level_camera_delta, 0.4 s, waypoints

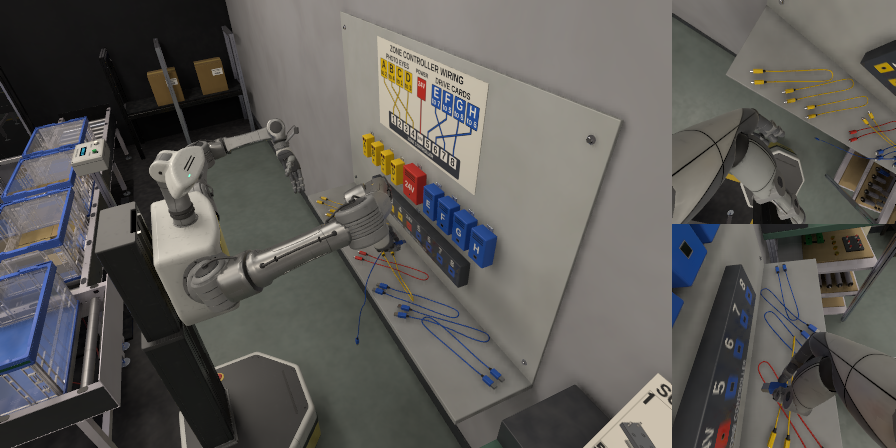R 118 919 1081, 45 72 53, 11 54 -83, 0, tips 17 40 133, 17 64 136, 7 49 67, -11 47 60. L -249 866 1448, 11 38 -92, -24 -89 -40, 104, tips 9 10 133, 25 -112 135, 6 -113 135, -11 -113 131. Base. Camera 1856, -6 60 80, 100 10 0

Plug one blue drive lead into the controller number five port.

R501500498530504519501t503542476i509456474r500500500 L500500500i500500500m500500500 B500499500
